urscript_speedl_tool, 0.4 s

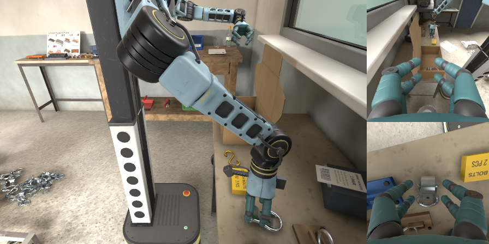R 174 483 380, -1 100 1, 29 0 96, 55, tips 18 -36 131, 19 36 131, -19 36 131, -19 -36 131. L 297 172 1144, -7 43 -90, -100 0 8, 25, tips 18 21 132, 19 -21 131, -19 -20 131, -19 21 131. Base. Camera 1327, -2 49 87, 100 4 0

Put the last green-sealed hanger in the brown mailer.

speedl(in_tool([0.000, -0.001, 0.034, 0.00, 0.00, 0.00]), a=5) # right
rq_move(128) # right
set_thumb([0.000, -0.006, 0.003]) # right
set_index([0.000, 0.007, 0.003]) # right
set_middle([0.000, 0.007, 0.000]) # right
set_ring([0.000, -0.007, 0.000]) # right
speedl(in_tool([0.000, 0.000, 0.000, 0.00, 0.00, 0.00]), a=5) # left
rq_move(198) # left
set_thumb([0.000, 0.000, 0.000]) # left
set_index([0.000, 0.000, 0.000]) # left
set_middle([0.000, 0.000, 0.000]) # left
set_ring([0.000, 0.000, 0.000]) # left
set_base([0.000, 0.000, 0.000])
